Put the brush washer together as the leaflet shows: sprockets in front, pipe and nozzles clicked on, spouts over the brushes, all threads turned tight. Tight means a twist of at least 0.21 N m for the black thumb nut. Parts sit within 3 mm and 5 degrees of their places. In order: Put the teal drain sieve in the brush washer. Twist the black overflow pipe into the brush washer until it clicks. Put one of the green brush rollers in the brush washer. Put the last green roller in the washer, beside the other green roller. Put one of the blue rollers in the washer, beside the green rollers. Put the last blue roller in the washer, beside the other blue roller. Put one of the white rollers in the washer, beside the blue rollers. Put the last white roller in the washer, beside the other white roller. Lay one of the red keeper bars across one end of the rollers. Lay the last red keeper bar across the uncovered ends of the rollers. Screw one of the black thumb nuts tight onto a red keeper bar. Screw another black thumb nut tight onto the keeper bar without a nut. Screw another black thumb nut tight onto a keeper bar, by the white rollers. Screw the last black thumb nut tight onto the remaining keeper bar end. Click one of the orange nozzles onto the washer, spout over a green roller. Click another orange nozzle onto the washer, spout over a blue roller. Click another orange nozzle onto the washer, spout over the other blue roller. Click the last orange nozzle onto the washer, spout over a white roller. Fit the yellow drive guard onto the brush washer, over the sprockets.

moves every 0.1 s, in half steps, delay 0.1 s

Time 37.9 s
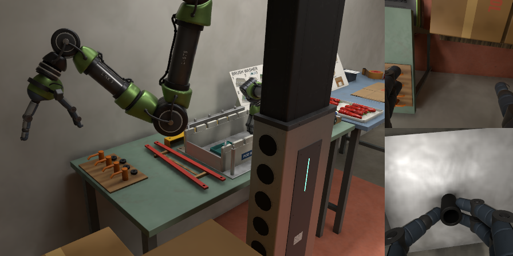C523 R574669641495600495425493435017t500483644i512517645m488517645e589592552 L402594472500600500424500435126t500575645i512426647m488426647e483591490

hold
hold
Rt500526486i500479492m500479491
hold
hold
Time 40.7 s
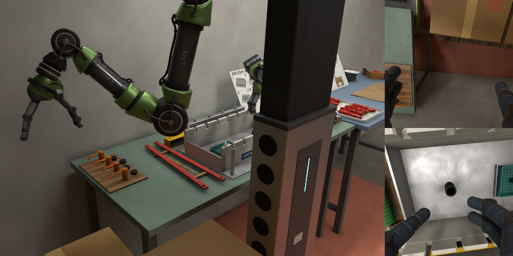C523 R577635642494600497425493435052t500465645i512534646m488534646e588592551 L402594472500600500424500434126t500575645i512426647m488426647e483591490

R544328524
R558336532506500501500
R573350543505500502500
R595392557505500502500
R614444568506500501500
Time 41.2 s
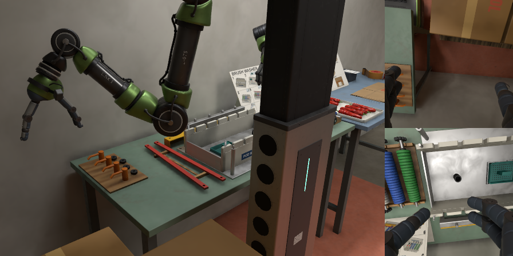C523 R587603649493600501425495434052t500465645i512534646m488534646e585593567 L402594472500600500424500434126t500575645i512426647m488426647e483591490

R617518567506500501500
R607580560508502501500
R584628548508502501500
R563654535509502500500
R546664525509500500500
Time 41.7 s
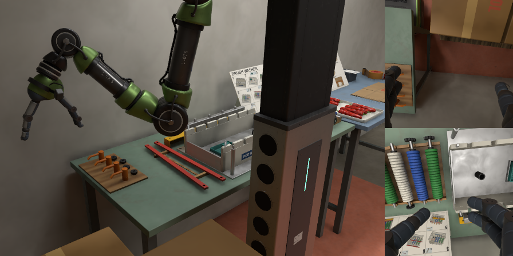C523 R607611662491599505424496435052t500465645i512534646m488534646e586593570 L403594472500600500424500435126t500575645i512426647m488426647e483591490

R534666517
R523656512506500501500
R516644507506500501500
R512624503
R508606501
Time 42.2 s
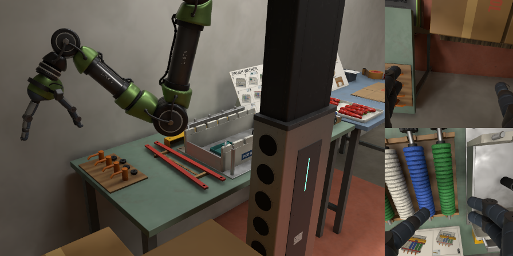C523 R613641666491599508425498434052t500465645i512534646m488534646e586593565 L402594472500600500424500434126t500575645i512426647m488426647e483591490

R504584500
R503566499
R503542499
hold
hold
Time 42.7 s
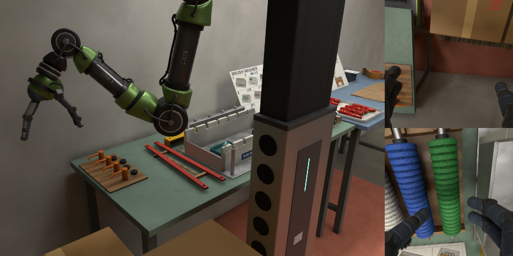C523 R614656666491599510425499434052t500465645i512534646m488534646e586593566 L402594472500600500424500434126t500575645i512426647m488426647e483591490

hold
hold
R499514497502500501500
R498530499
R498546499
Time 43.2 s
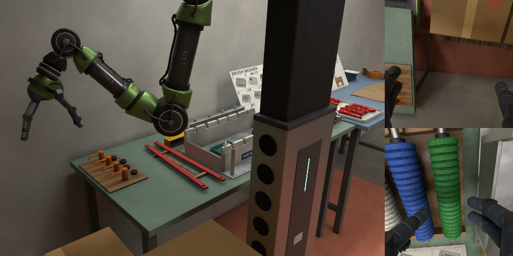C523 R614659666491599510425500434052t500465645i512534646m488534646e586593565 L402594472500600500424500434126t500575645i512426647m488426647e483591490

R500552500
R500550500
R501546498
R501536498
R501526498
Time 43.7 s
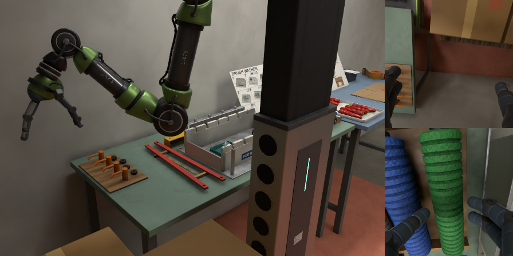C523 R614668666490599510425500434052t500465645i512534646m488534646e586593567 L402594472500600500424500434126t500575645i512426647m488426647e483591490

R501514498
hold
R501502498
Rt500504500i500496500m500496500
Ri500495500m500490500
Rt500504500m500496500
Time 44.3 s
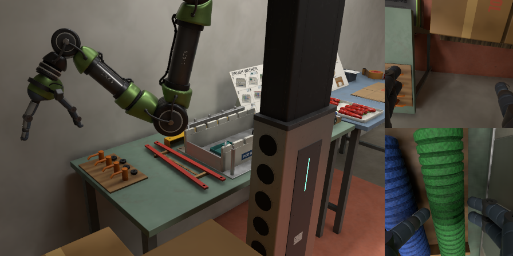C523 R614670666491599511425500434049t500466645i512533646m488533646e586593568 L402594472500600500424500434126t500575645i512426647m488426647e483591490

Rt500499500i500495500m500496500
Ri500495500m500501500
Rt500501500i500500501
Rt500513497i500492498m500491498
Rt500525492i500482495m500482495
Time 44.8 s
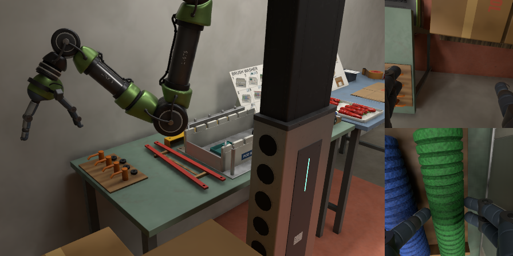C523 R614670666491599510425500434045t500467645i512529647m488529646e586593568 L402594472500600500424500434126t500575645i512426647m488426647e483591490

Rt500532488i500475491m500475492
Ri500475491
Ri500473491m500475492
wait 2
R501476498
R501450498
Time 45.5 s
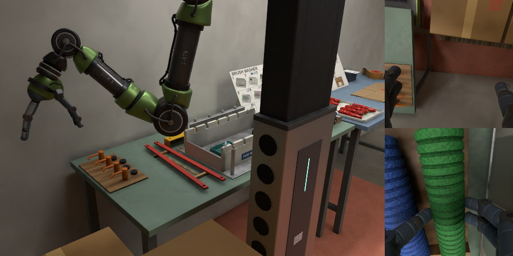C523 R614670666490599511425500434040t500471644i512528646m488527646e586593567 L402594472500600500424500434126t500575645i512426647m488426647e483591490

R495412496
R488382488
R475358478499500502500
R462346468498500504500
R446344454498500505500
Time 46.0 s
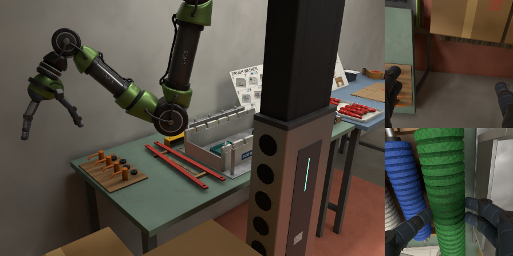C523 R611651664490599510424500435040t500471644i512528646m488527646e585593562 L402594472500600500424500434126t500575645i512426647m488426647e483591490

R431350443497500507500
R415364430497498507500
R402378420497498507500
R391398410496500509500
R382416402496500509500
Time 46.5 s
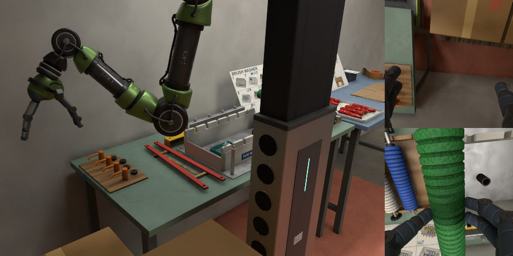C523 R596624652487599509425496434040t500471644i512528646m488527646e585592551 L402594472500600500424500434126t500575645i512426647m488426647e483591490

R375440397495500511500
R370458392493500510500
R368476389493500512500
R366492388494500513500
R368508389494498513500
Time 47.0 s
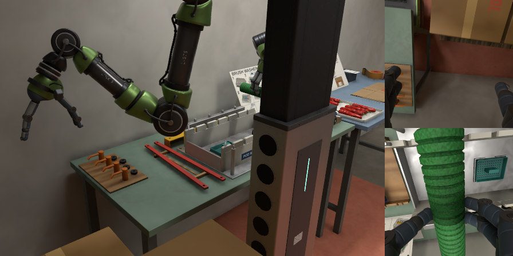C523 R570614631481598506425489435040t500471644i512528646m488527646e595589540 L402594472500600500424500434126t500575645i512426647m488426647e483591490

R369520392494498515500
R370532392492498514500
R372546393492500514500
R378558400491500511500
R386566406491500509500
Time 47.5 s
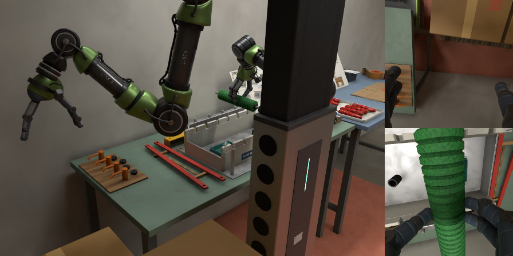C523 R543619609473596502427481435040t500471644i512528646m488527646e610588545 L402594472500600500424500434126t500575645i512426647m488426647e483591490

R400570419492498508500
R415572430493498506500
R434572442493500501500
R450568456492500499500
R467560470493500495500
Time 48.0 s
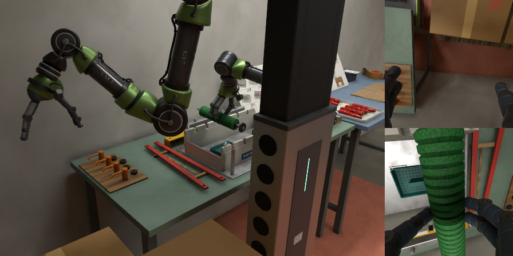C523 R525634595470596498427476435040t500471644i512528646m488527646e608590556 L402594472500600500424500434126t500575645i512426647m488426647e483591490

R481550483495500496500
R491532491497500497500
hold
R501504498
hold
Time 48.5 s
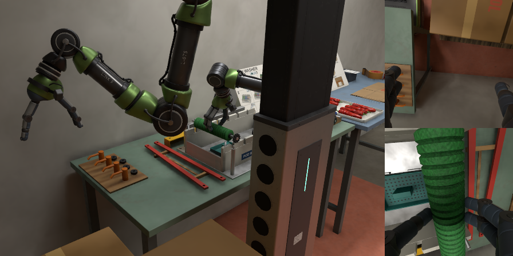C523 R521642592473596495427476436040t500471644i512528646m488527646e606590557 L402594472500600500424500434126t500575645i512426647m488426647e483591490

hold
hold
R502510501
R504524502502500501500
R504538502
R504546502501500503500
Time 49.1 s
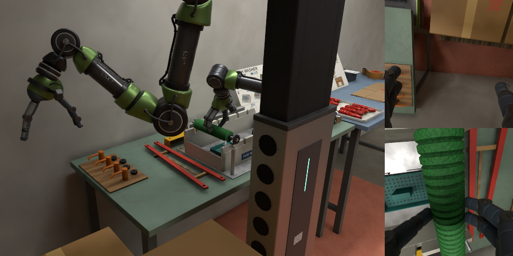C523 R521645592473596495427476436040t500471644i512528646m488527646e606590557 L402594472500600500424500434126t500575645i512426647m488426647e483591490

R504544502501500503500
R504540500
R503530499
R503520499
R503510499
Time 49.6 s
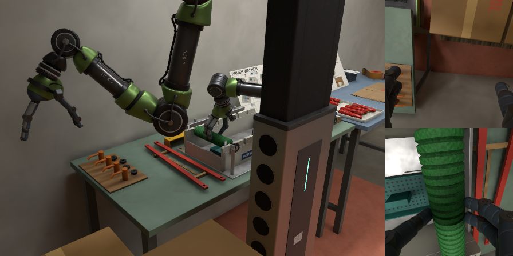C523 R521653592472596496427476436040t500471644i512528646m488527646e606590557 L402594472500600500424500434126t500575645i512426647m488426647e483591490

hold
Rt500529490i500473490m500475491
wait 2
R503502499t500515496i500486496m500487496
Rt500501500i500500501m500500501
Rt500499500i500501500m500501500
Rt500498500i500503500m500502500
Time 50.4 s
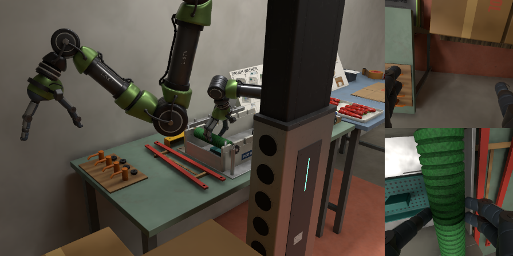C523 R521654592472596496427476436043t500469644i512529647m488528647e606590557 L402594472500600500424500434126t500575645i512426647m488426647e483591490

Rt500497500i500503500m500503500
Rt500497500i500503500m500503500
hold
Rt500500501i500502500m500503500
Rt500499501
hold
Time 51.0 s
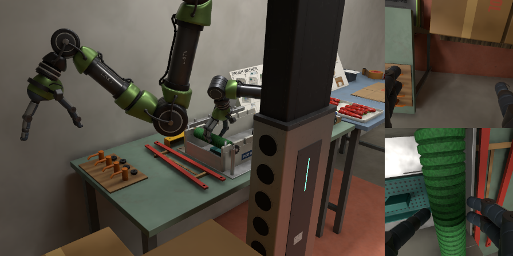C523 R521655592472596496427476436051t500465645i512534647m488534646e606590557 L402594472500600500424500434126t500575645i512426647m488426647e483591490

hold
Rt500499500m500501500
R502486501
R504464502
R513448519
R533442549501500498500
R551446588
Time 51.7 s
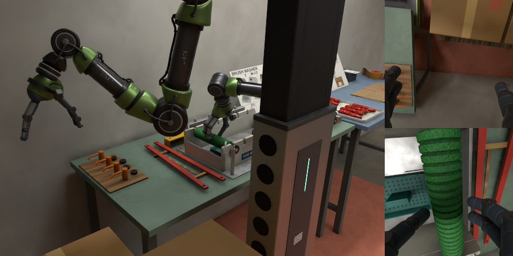C523 R522649594472596496427476436052t500465645i512534647m488534646e607590556 L402594472500600500424500434126t500575645i512426647m488426647e483591490

R565454621503500497500
R570464643
R574474653504500495500
R579480657505500493500
R584484655507502494500
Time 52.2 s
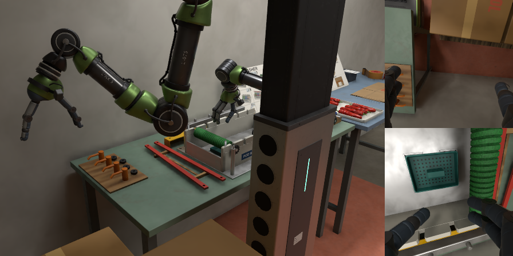C523 R534641618473596496427477436053t500465645i512534647m488534646e598591551 L402594472500600500424500434126t500575645i512426647m488426647e483591490

R591488654508502492500
R598490650508502492500
R604494645508500492500
R611496639508500492500
R619498631508500492500
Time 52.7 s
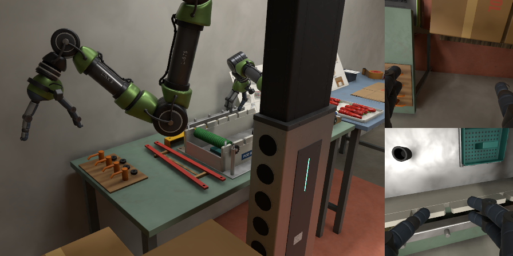C523 R552639649477597500426482435053t500465645i512534647m488534646e586593561 L402594472500600500424500435126t500575645i512426647m488426647e483591490

R626500626509500491500
R634504616
R641506606506500492500
R650508597506500492500
R654510588509500491500
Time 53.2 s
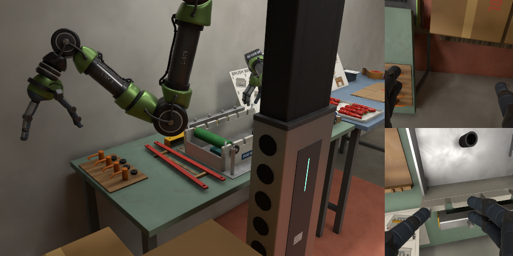C523 R578640673482598503425488434053t500465645i512534647m488534646e584592576 L402594472500600500424500435126t500575645i512426647m488426647e483591490

R660514577509502491500
R663516568508500492500
R666518560506500492500
R666522554505500493500
R665526547505500493500
